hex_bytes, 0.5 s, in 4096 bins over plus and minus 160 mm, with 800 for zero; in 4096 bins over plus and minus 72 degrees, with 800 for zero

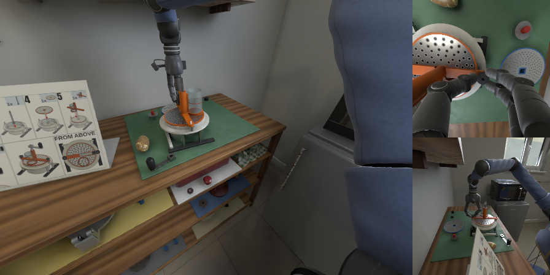R -131 243 614, 0 100 0, -41 0 91, 15, tips 0 -19 176, 15 18 178, -15 19 179. Base. Camera 386, 0 61 79, 100 0 0

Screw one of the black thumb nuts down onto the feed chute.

7F7803808800800800D5C8007AD80880084E7FA800858805800800800
